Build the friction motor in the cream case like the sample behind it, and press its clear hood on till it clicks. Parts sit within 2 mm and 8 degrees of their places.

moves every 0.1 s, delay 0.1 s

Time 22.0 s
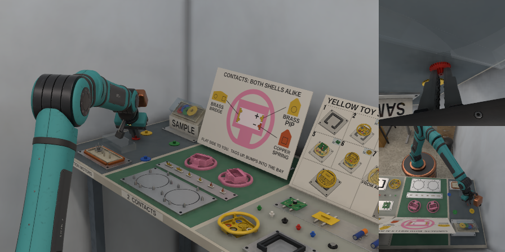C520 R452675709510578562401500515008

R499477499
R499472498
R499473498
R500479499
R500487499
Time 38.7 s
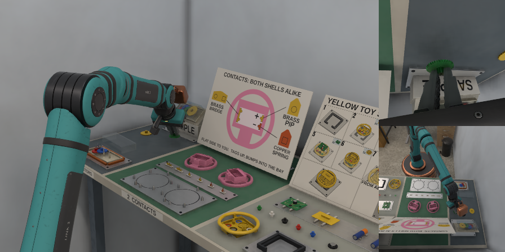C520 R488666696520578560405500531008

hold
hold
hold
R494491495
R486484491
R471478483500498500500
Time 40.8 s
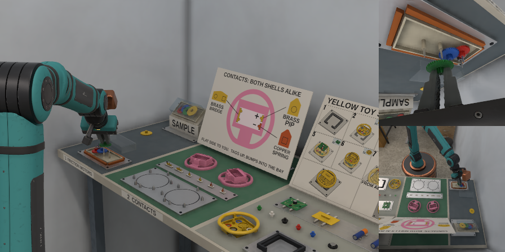C520 R430663663505578562400501508008

hold
hold
hold
R500501500
R499503500
R499505500
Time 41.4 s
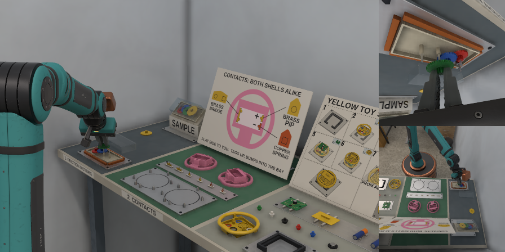C520 R429665662505578562400500508008

R499505499
R500505499
R500505499
hold
R500500499501500500500
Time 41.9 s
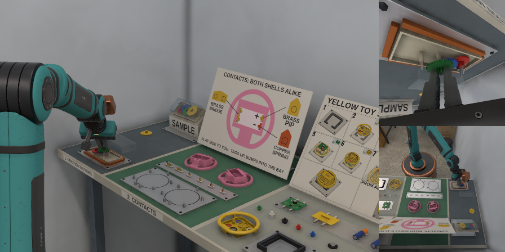C520 R429667663505579562400500508008

hold
hold
hold
R500503499
R500506499
R500506499
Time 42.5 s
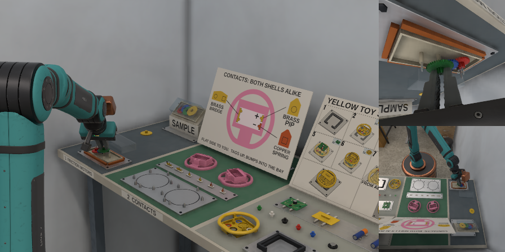C520 R429668663505578562400500508008

R499502499
hold
hold
R500500499500500500510
R500500499500500500507
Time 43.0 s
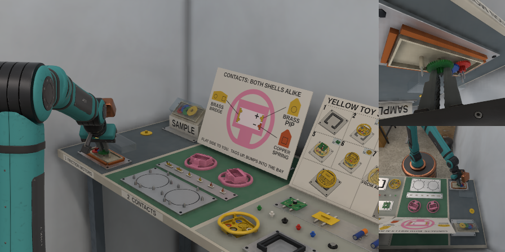C520 R429669663505578562400500508008

hold
hold
R500498499
R500488499
R500477501
R505466508
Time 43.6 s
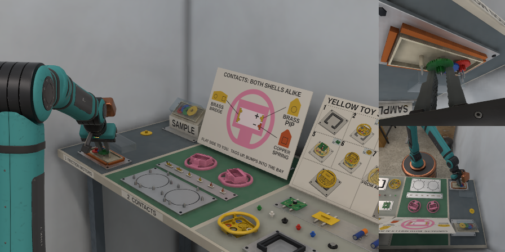C520 R429668663505578562400500508015

R511464519500501500505
R520474535500502500500
R527486548500503500500
R531496555500504500500
R532498557501504500500
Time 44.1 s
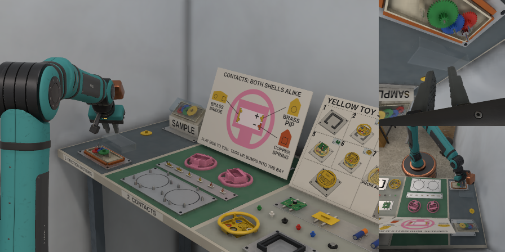C520 R437657676507578562401500510020

R532498557501504500500
R532498557502503500500
R531501556501503500500
R531504553501503500500
R528512548501503499500
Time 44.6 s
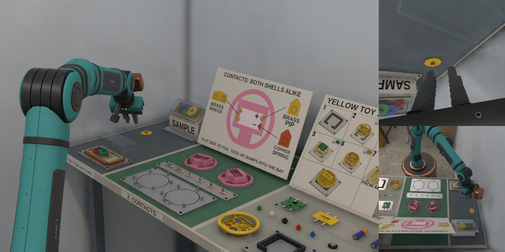C520 R451658702509578562401500515020

R524519541
R516523529
R510522518501501500500
R505513508
hold
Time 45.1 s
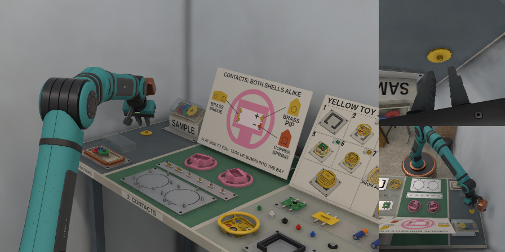C520 R459667718511578562402500518020

hold
hold
hold
R500504504
R501510508
R502515512
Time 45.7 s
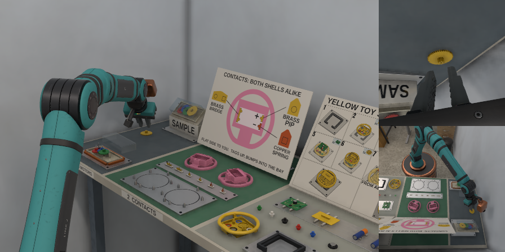C520 R460668718512578562402500518020

R503515512
R502512508
R501509504
R500505500
hold
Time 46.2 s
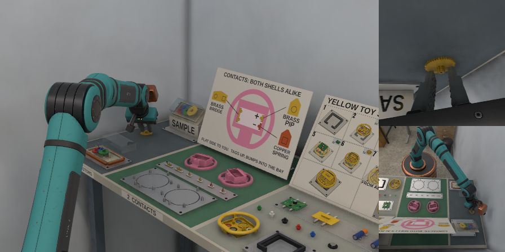C520 R461675723512578562402500518020

hold
hold
R500500499500500500480
hold
hold
hold
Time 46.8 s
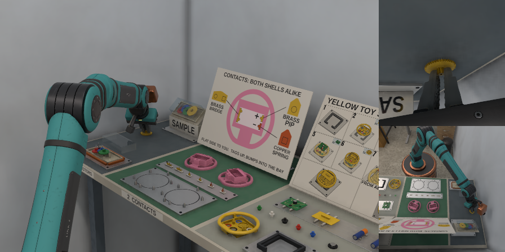C520 R461675723512577562402500518008

R500497499
R500491499
R500482499
R499473499
R499472499
